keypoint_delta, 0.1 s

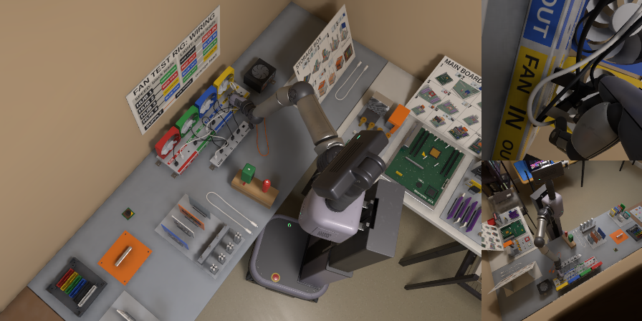R 58 1596 944, 12 55 82, -97 -10 21, 0, tips 11 35 90, 15 52 92, 5 38 53, -9 36 47. Base. Camera 2443, 4 93 36, 100 -5 0

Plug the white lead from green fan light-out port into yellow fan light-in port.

R501508499505501498496501500t510526471i510465467m500500500r500500500 B500500500
